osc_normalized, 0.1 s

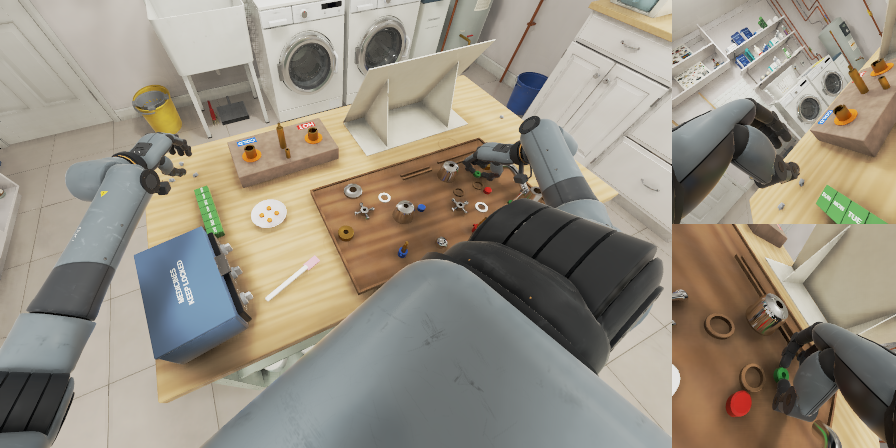R 274 -763 19, 8 -16 -98, 100 6 7, 7, tips 16 29 107, 25 60 109, 6 44 67, -13 40 59. L 744 -79 148, 33 -33 -88, -62 63 -47, 32, tips 17 -23 124, 26 -71 125, 6 -71 124, -15 -71 121. Base. Head -40 57. Camera 104 -46 633, 42 -36 -83, -65 -76 0

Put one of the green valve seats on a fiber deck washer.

[0.013, 0.014, 0.092, 0.000, 0.000, 0.000, 1.00, 0.000, 0.000, 0.000, 0.003, 0.006, 0.003, 0.000, 0.000, 0.000, 0.000, 0.000, 0.000, 0.000, 0.000, 0.000, 0.000, 0.000, 0.000, 0.34, 0.000, 0.000, 0.000, 0.000, 0.000, 0.000, 0.000, 0.000, 0.000, 0.000, 0.000, 0.000, 0.000, 0.000, 0.000, 0.000, 0.000]
